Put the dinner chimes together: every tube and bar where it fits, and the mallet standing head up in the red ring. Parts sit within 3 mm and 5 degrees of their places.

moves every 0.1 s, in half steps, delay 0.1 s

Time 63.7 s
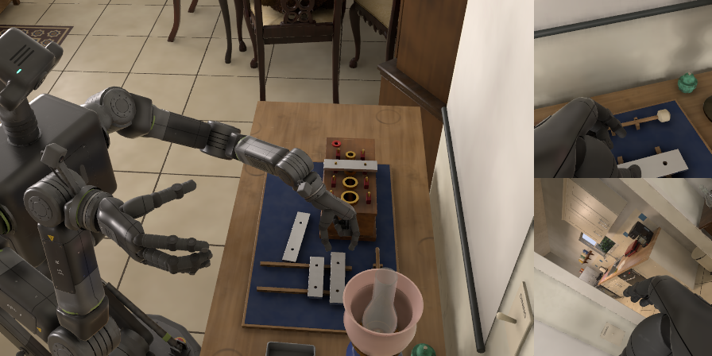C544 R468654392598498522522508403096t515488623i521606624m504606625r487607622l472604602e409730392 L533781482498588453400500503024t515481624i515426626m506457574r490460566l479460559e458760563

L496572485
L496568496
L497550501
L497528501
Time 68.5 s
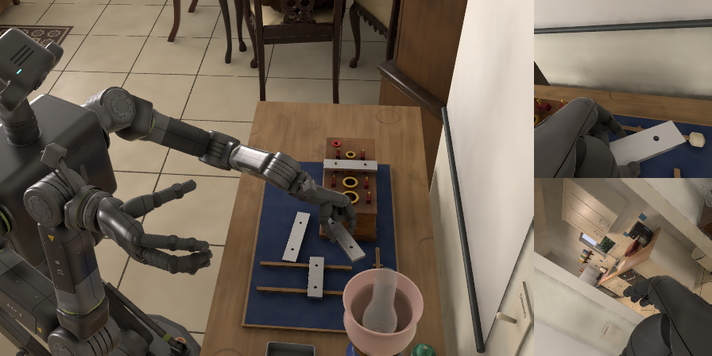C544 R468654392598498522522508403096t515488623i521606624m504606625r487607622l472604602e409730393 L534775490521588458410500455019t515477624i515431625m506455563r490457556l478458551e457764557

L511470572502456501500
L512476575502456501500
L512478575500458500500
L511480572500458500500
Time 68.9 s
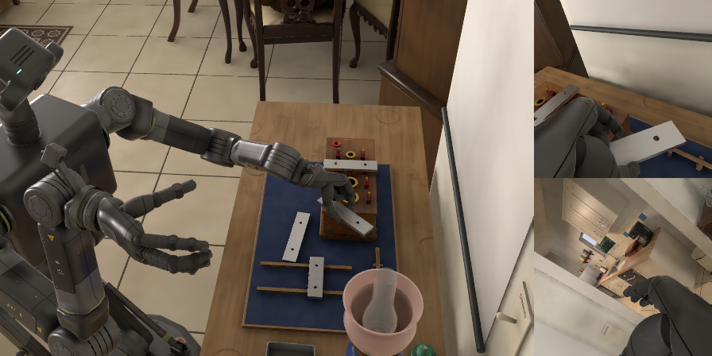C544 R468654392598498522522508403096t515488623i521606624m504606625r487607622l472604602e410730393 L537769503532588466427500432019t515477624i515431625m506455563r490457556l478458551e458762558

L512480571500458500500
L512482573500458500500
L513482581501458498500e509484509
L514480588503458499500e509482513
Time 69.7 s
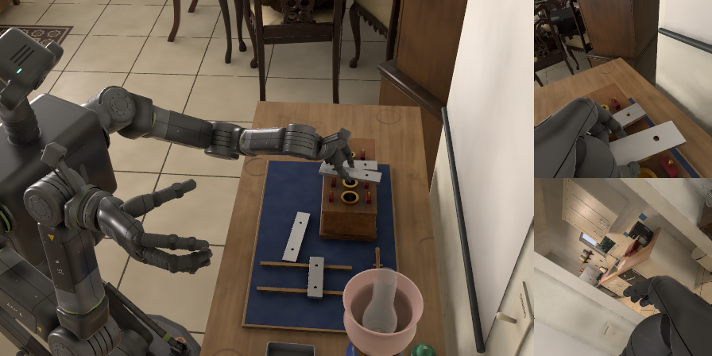C544 R468654393598498522522508403096t515488623i521606624m504606625r487607622l472604602e409730392 L543764533545588488474500404019t515477624i515431625m506455563r490457556l478458551e461758560

L500524513500480500500
L498526504
L496516500
L496506500
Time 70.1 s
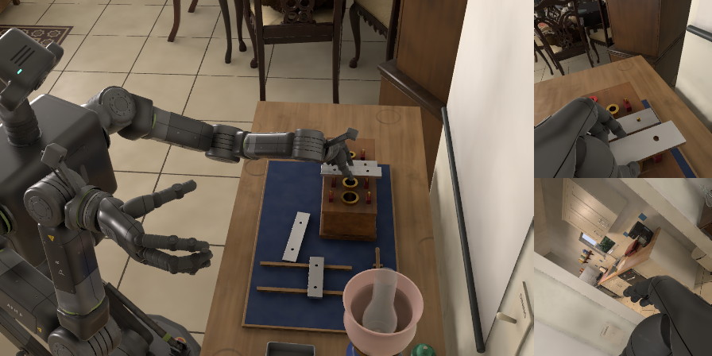C544 R468654392598498522522508403096t515488623i521606624m504606625r487607622l472604602e409730392 L544769537547588494488500401019t515477624i515431625m506455563r490457556l478458551e461759558

hold
hold
L497500496501500498500
L497506496
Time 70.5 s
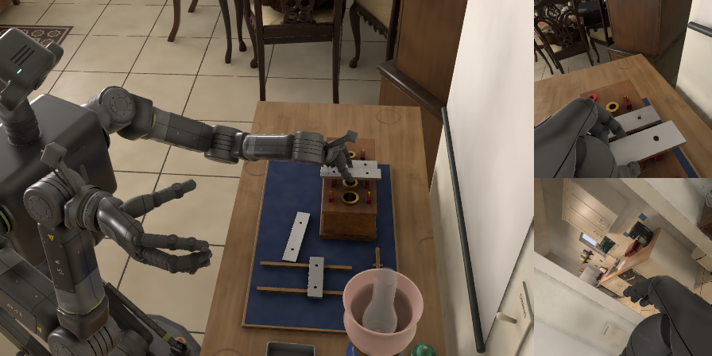C544 R468654392598498522522508403096t515488623i521606624m504606625r487607622l472604602e409730392 L544770538547588494488500401019t515477624i515431625m506455563r490457556l478458551e461759558

L497512496
L498514499
L498516499
L496514500
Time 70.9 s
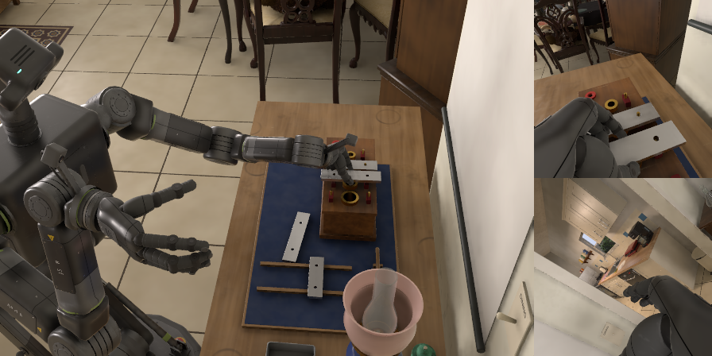C544 R468654392598498522522508403096t515488623i521606624m504606625r487607622l472604602e409730392 L544772537547588495488500401019t515477624i515431625m506455563r490457556l478458551e460761558

L496508500
L496502498t501489498i502510498
Lt500496499i500504499
Lt500501500i500499500
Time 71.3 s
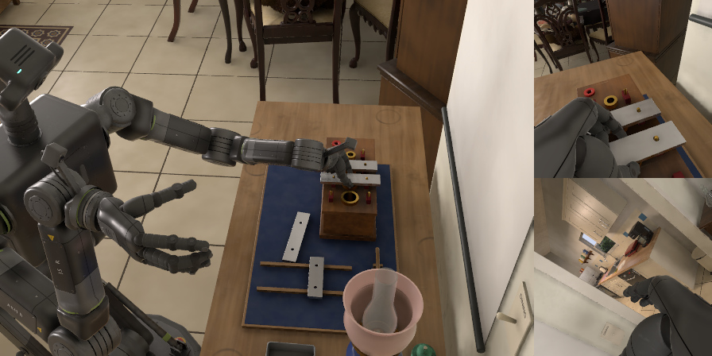C544 R468654392598498522522508403096t515488623i521606624m504606625r487607622l472604602e410730392 L544775537547588495488500401019t515477624i515431625m506455563r490457556l478458551e459762558

Lt500501500i500499500
Lt500502500i500499500
Lt500502500i500498500
Lt500503500i500497500
Lm500500501r500500501l500500501
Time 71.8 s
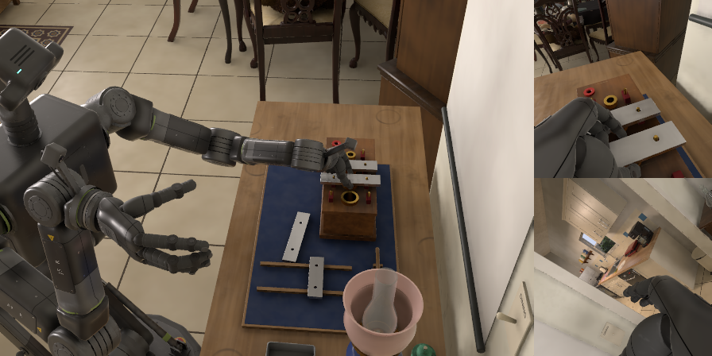C544 R468654392598498522522508403096t515488623i521606624m504606625r487607622l472604602e410730392 L544775537547588495488500401023t515480624i515428625m506455563r490457556l478458551e459762558

L497496501m500501505r500500503l500502503
Lm500502507r500501503l501503505
Lm500502508r500502507l500501504
Lm500500506l500500503
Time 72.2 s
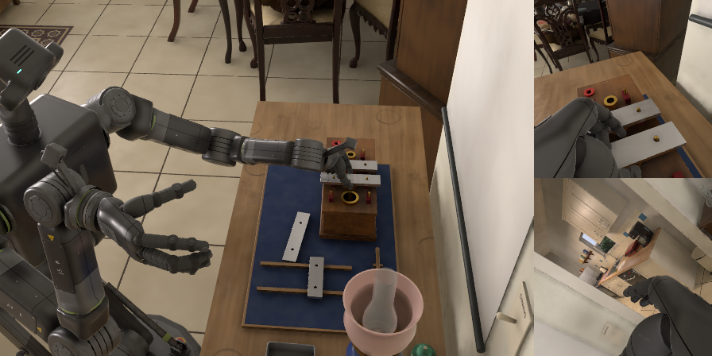C544 R468654392598498522522508403096t515488623i521606624m504606625r487607622l472604602e410730392 L544775537547588495488500401025t515481624i515426625m506457569r490458559l478460555e459762558

Lr500500503l500500503
Lm500499502r500500502l501500502
Lm500500501r500500502
Ll501500501
L498490499
L498480499l500501501
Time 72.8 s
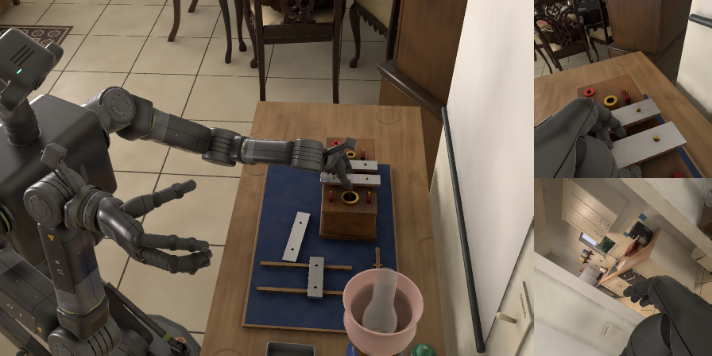C544 R468654392598498522522508403096t515488623i521606624m504606625r487607622l472604602e410730392 L544775537547588495488500401025t515481624i515426625m506456574r490460565l479460559e459762558

L498466499502508501500
L498456499507522504500
L497456501511534505500t500501500i500498500e504476538
L497462501513540506500
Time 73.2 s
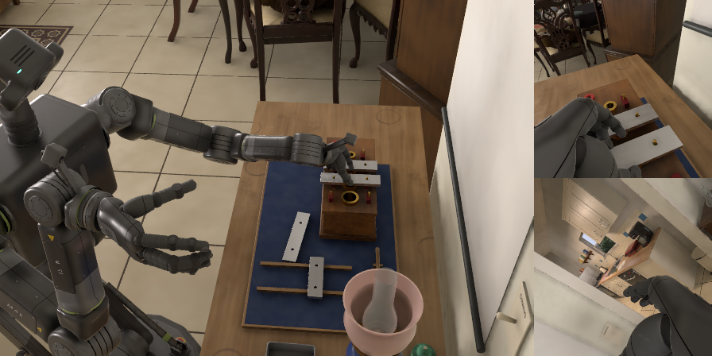C544 R468654392598498522522508403096t515488623i521606624m504606625r487607622l472604602e410730392 L544770537546589493483502402025t515481624i515426625m506456574r490460566l478461560e460760559

L494472499512540508500
L491480496512540508500t500501500
L487484491510542507500
L483488489510542507500
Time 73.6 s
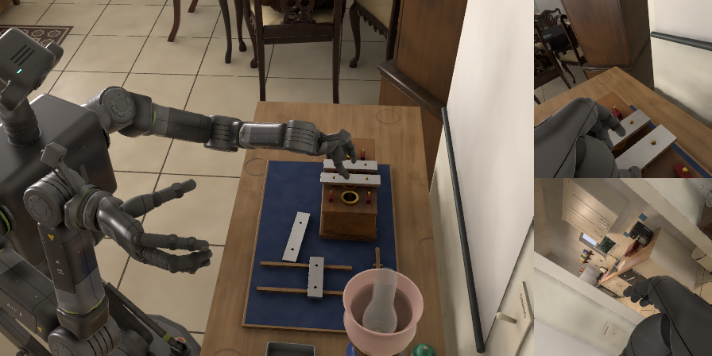C544 R468654393598498522522508403096t515488623i521606624m504606625r487607622l472604602e410730392 L543765537539591489458508410027t515482624i515424625m506456574r490460566l478461560e459756566

L478490487510540507500
L472494484512540508500
L469496482512540508500
L464500478512542508500
